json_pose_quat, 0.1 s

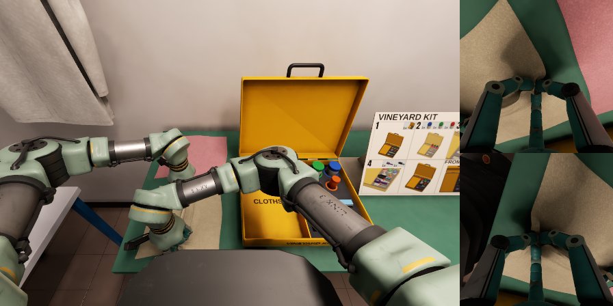R 306 165 11, 0 0 -100, 100 -2 0, 4, tips 0 -6 142, 9 7 141, -12 6 140. L 491 160 11, 0 0 -100, 100 -3 0, 4, tips 0 4 142, 11 -7 141, -11 -7 141. Base. Head 0 46. Camera 106 1 618, 69 0 -72, 0 -100 0
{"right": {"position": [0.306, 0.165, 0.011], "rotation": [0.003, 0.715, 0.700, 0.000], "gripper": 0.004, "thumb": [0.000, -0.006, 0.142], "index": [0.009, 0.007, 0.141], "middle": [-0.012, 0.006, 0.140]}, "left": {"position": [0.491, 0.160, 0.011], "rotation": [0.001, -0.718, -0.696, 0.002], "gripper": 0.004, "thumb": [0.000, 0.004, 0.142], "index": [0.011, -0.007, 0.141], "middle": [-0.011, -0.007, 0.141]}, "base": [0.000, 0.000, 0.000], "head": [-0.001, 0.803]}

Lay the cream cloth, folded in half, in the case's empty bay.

{"right": {"position": [0.310, 0.165, 0.009], "rotation": [0.004, 0.715, 0.699, 0.001], "gripper": 0.000, "thumb": [0.000, 0.009, 0.134], "index": [-0.010, -0.006, 0.129], "middle": [0.001, -0.001, 0.133]}, "left": {"position": [0.488, 0.160, 0.008], "rotation": [0.003, -0.718, -0.696, 0.004], "gripper": 0.002, "thumb": [0.000, -0.012, 0.134], "index": [-0.007, 0.004, 0.131], "middle": [0.007, 0.004, 0.131]}, "head": [0.000, 0.802]}
